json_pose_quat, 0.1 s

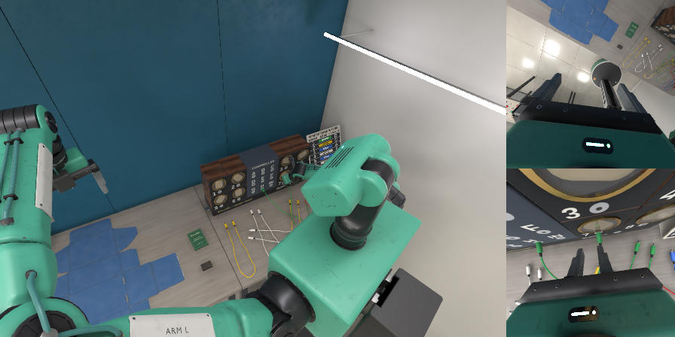R 588 -502 123, 47 -15 -87, -30 -95 0, 26. L 527 396 781, 0 0 -100, 0 -100 0, 110. Base. Camera -34 391 1283, 50 -50 -70, -70 -71 1
{"right": {"position": [0.588, -0.502, 0.123], "rotation": [0.040, 0.955, -0.147, 0.254], "gripper": 0.026}, "left": {"position": [0.527, 0.396, 0.781], "rotation": [0.000, -1.000, 0.000, 0.001], "gripper": 0.110}, "base": [0.000, 0.000, 0.000]}

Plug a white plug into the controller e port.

{"right": {"position": [0.588, -0.453, 0.130], "rotation": [0.044, 0.953, -0.155, 0.257]}, "left": {"position": [0.528, 0.397, 0.780]}}
